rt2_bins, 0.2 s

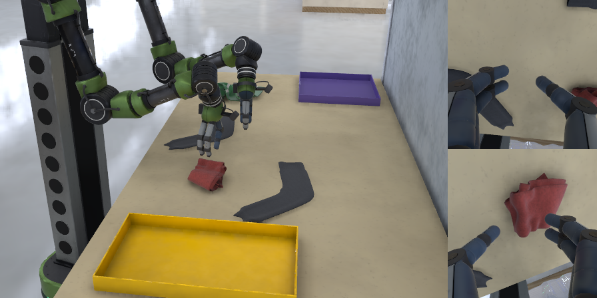R 511 -120 894, 0 -15 -99, -2 -99 15, 62, tips 0 -40 145, 12 38 146, -12 39 146. L 554 68 917, 1 0 -100, 33 -94 1, 37, tips 0 27 145, 12 -27 147, -12 -26 146. Base. Camera 1097 -1425 1571, -35 83 -43, 92 38 0

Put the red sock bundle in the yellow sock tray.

0 128 128 113 128 128 128 122 128 126 128 128 130 128 128 129 128 128 128 128 128 128 128 181 128 128 128 128 128 128 128 128 128 128 128 128
